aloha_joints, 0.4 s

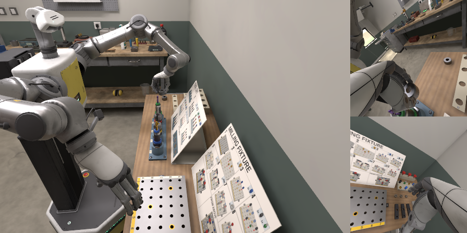R joints 45 133 -61 108 -82 43 -141, 413 -618 294, 0 0 -100, 81 -59 0, 104, tips 9 -10 133, 25 112 135, 7 113 135, -11 113 131. L joints 108 40 -116 80 -52 99 9, 552 153 199, 1 1 -100, 81 -59 0, 34, tips 14 -25 134, 26 -76 135, 7 -75 135, -11 -70 131. Torso joints 687. Base. Camera 524 -953 735, 8 83 -55, 100 -10 0
[1.893, 0.705, -2.032, 1.394, -0.901, 1.728, 0.156, 0.33, 0.014, -0.025, 0.134, 0.026, -0.076, 0.135, 0.007, -0.075, 0.135, -0.011, -0.070, 0.131, 0.794, 2.326, -1.064, 1.893, -1.423, 0.759, -2.464, 1.00, 0.009, -0.010, 0.133, 0.025, 0.112, 0.135, 0.007, 0.113, 0.135, -0.011, 0.113, 0.131, 0.687, 0.000, 0.000, 0.000]

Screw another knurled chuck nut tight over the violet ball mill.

[1.898, 0.718, -2.011, 1.375, -0.731, 1.715, 0.410, 0.18, 0.015, -0.046, 0.129, 0.023, -0.062, 0.132, 0.007, -0.068, 0.133, -0.011, -0.070, 0.131, 0.794, 2.326, -1.065, 1.894, -1.423, 0.758, -2.464, 1.00, 0.009, -0.010, 0.133, 0.025, 0.112, 0.135, 0.007, 0.113, 0.135, -0.011, 0.113, 0.131, 0.687, 0.000, 0.000, 0.000]
